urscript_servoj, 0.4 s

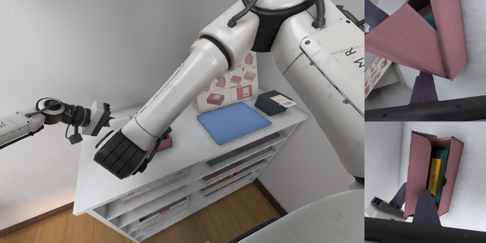R joints 119 3 -119 117 -123 73 33, 490 14 100, 74 2 -67, -67 -2 -74, 0. L joints 85 28 -99 66 -43 46 11, 612 7 49, 14 -77 -63, 11 64 -76, 0. Torso joints 275. Base. Head -22 42. Camera 147 -31 451, 69 -28 -67, -37 -93 0
servoj([2.0733, 0.0526, -2.0727, 2.0435, -2.1393, 1.2798, 0.5708]) # right
rq_move(255) # right
servoj([1.4886, 0.4886, -1.7254, 1.1448, -0.7499, 0.8020, 0.2001]) # left
rq_move(255) # left
set_torso([0.275])
set_base([0.000, 0.000, 0.0000])
set_head([-0.3843, 0.7342])

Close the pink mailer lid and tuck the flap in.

servoj([2.1569, 0.1220, -1.9351, 2.0858, -1.8964, 1.2950, 0.4410]) # right
servoj([1.4869, 0.4890, -1.7268, 1.1488, -0.7503, 0.7994, 0.2014]) # left
set_base([0.000, 0.000, 0.0002])
